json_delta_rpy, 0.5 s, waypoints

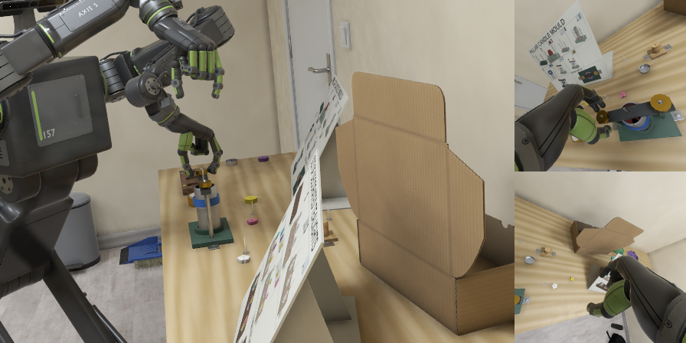R 583 -60 351, -1 -10 -99, 97 22 -3, 39, tips 15 10 125, 15 83 125, 6 44 74, -10 41 66, -22 39 59. L 405 119 139, 0 -2 -100, -48 -88 2, 36, tips 15 -21 124, 24 -73 126, 6 -72 125, -10 -40 66, -21 -39 60. Base. Camera 1442 -1027 525, -59 77 -25, 81 58 -10

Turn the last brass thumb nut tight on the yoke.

{"right": {"position": {"x": -0.1, "y": 0.1, "z": -0.1}, "rotation": {"roll": 0.0, "pitch": -0.2, "yaw": 0.0}, "grip": 0.42, "thumb": {"thumb_x": -0.2, "thumb_y": -0.1, "thumb_z": 0.0}, "index": {"index_x": 0.1, "index_y": 0.5, "index_z": 0.0}, "middle": {"middle_x": 0.0, "middle_y": 0.0, "middle_z": 0.1}, "ring": {"ring_x": 0.0, "ring_y": 0.0, "ring_z": -0.2}, "little": {"little_x": 0.4, "little_y": 0.0, "little_z": -0.6}}, "left": {"position": {"x": 0.0, "y": 0.0, "z": 0.9}, "rotation": {"roll": 0.4, "pitch": -0.1, "yaw": 28.4}, "thumb": {"thumb_x": -0.1, "thumb_y": 0.1, "thumb_z": 0.0}, "index": {"index_x": -0.5, "index_y": -0.9, "index_z": 0.0}, "middle": {"middle_x": 0.0, "middle_y": -0.3, "middle_z": 0.1}, "ring": {"ring_x": 0.0, "ring_y": -0.1, "ring_z": 0.1}, "little": {"little_x": -0.2, "little_y": 0.1, "little_z": -0.3}}, "base": {"forward": 0.1, "left": 0.1, "turn_left": 0.0}}
